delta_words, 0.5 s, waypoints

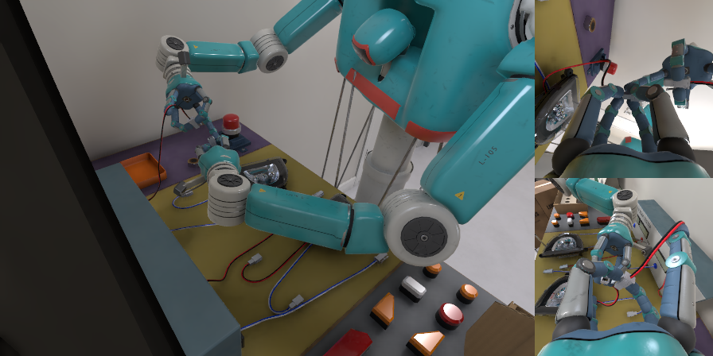R -143 332 583, 37 41 -84, -80 60 -6, 8, tips 0 -11 110, 79 0 121, 0 11 109, -76 0 122. L -103 389 578, -23 19 95, -90 -42 -14, 11, tips 0 15 124, 9 0 121, 0 -9 122, -15 0 124. Base. Camera 1403, 2 63 78, 100 -3 0

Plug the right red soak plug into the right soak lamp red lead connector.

R right 15 down 16 near 5 tipnear 11 ccw 6 tipright 3 close 8t500512491i503500498m500484486r500500500 L right 3 down 10 near 3 tipaway 3 ccw 5 tipright 4 close 11t500490495i493500497m500508496r514500494 B500500500
